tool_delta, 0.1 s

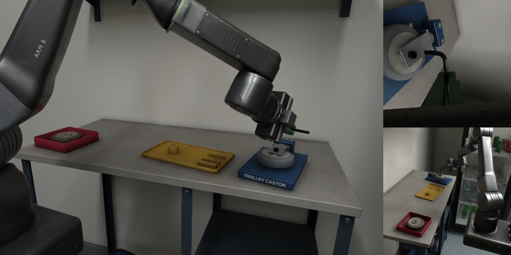R 257 192 675, 64 48 60, 32 -88 36, 5. Base. Camera 324, 0 27 96, 100 -2 0

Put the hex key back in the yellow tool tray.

R520500492509507481495 B500500500
